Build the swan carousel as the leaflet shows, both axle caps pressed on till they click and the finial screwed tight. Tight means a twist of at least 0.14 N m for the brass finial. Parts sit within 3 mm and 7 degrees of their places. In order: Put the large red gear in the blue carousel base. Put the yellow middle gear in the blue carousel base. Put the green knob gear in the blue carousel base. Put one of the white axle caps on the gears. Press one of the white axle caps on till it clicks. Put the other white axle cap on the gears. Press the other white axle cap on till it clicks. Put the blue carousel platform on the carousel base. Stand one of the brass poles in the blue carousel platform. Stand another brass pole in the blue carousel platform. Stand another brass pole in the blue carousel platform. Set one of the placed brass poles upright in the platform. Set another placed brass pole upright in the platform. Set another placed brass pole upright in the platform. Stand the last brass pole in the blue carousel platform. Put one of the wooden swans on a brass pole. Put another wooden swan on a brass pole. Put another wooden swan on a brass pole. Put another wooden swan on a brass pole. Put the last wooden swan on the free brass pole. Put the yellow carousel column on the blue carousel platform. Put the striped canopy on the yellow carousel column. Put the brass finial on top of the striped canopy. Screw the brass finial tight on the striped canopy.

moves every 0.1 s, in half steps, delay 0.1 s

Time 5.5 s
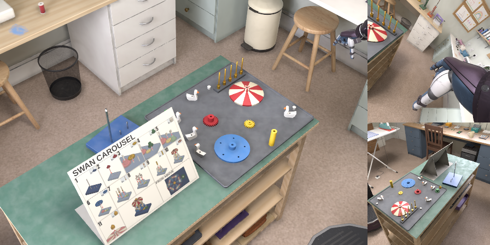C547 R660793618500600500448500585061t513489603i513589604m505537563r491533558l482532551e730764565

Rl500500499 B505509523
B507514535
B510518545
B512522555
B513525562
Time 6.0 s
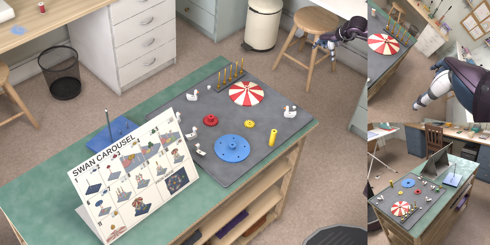C547 R635793612500600500438500578061t513489603i513589604m505537562r491534556l482533550e713764567

B514528570
B515529574
B516531577
B516531577
B516531577
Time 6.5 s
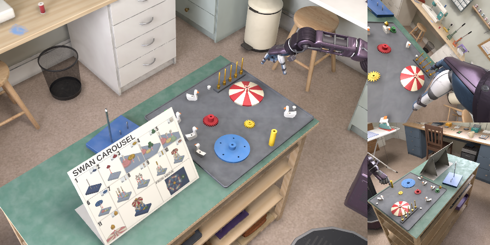C547 R581794589500600500419500559061t513489603i513589604m505537562r491534556l482533550e670764566

R501498496 B516530576
B515528571
B513525564
B511522556
B510518547
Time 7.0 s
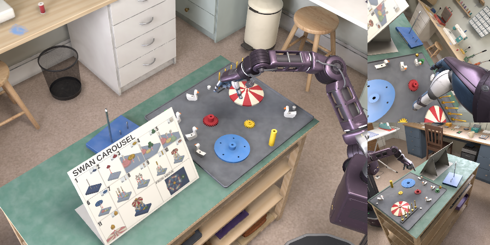C547 R536794551500600500406500535061t513489603i513589604m505537562r491534556l482533550e627764553

B508514537
B506510527
B504506515
hold
hold
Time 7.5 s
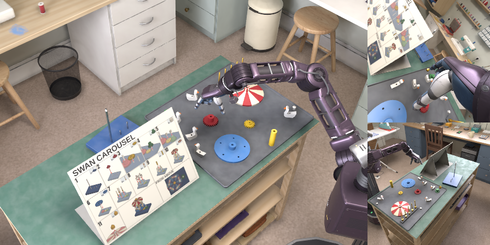C547 R521794534500600500403500525061t513489603i513589604m505537562r491534556l482533550e609764543

hold
hold
hold
hold
hold
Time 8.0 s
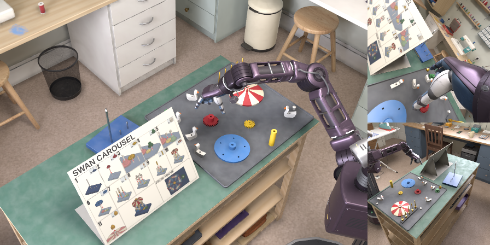C547 R522794534500600500403500525061t513489603i513589604m505537562r491534556l482533550e609764543

R499484482496504501500t500504501i500496501
R497472464493508503500t500512501i500489501
R495468442487514505500t500512501i500486501
R495472430479520508500t500513500i500487500
R494476424475522509500t500511500i500488500
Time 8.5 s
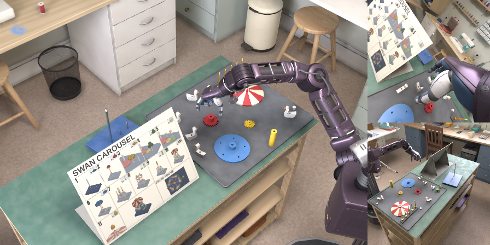C547 R521789526498600493405500532043t513501605i513576605m505537562r491534556l482533550e608762540

R494480424476524511500t500511500i500494500
R493486422476524511500t500506500i500495500
R495492422478524512500t500504500e503478473
R494502428482518512500t500507499i500490499m500500499r500500499e501478473
R496510438487512509500t500501500i500499500m500499500r501500500
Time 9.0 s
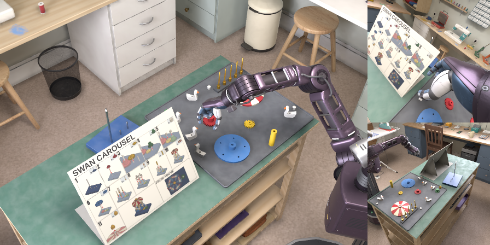C547 R518785507485596475414500551027t513512605i513566605m505537562r491534556l482533550e607757534

R497510462493506503500t501513498i501487498m500500499r500500499l500500499
Rt500498500i500504500m500500501r500500501l501500500
hold
Rt499493501l500500501
hold
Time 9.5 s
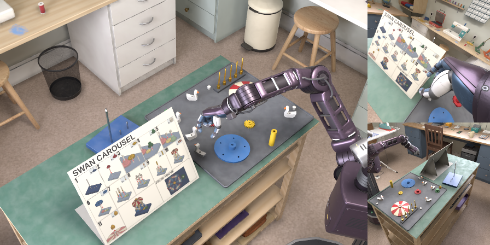C547 R518787501482594471416500554022t513515604i513564605m505537563r492534556l482532550e606755531

hold
Rr500500499
R501498496
R501498494
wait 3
R506502521
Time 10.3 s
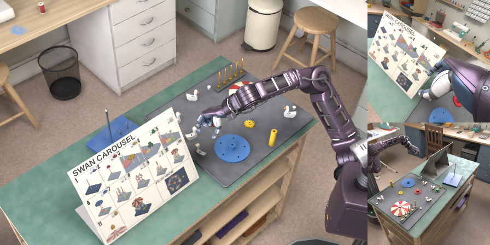C547 R518787500482594471416500554026t512513605i513566605m505537563r492534555l482532550e606755531

R509508545
R514522573500502500500
R517538588
R518548596500504500500e530546570
R517552599498504502500
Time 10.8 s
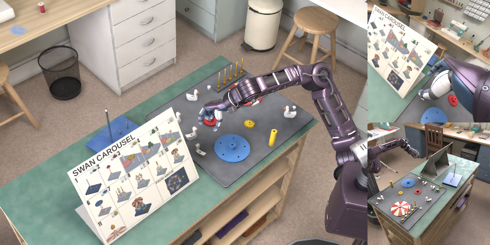C547 R520791513481594471416500555026t512513605i513566605m505537563r492534555l482532550e610759539

R516554597498504502500
R518554594500504500500
R518554594500504500500e527560554
R516556593500504500500
R516558595498504500500
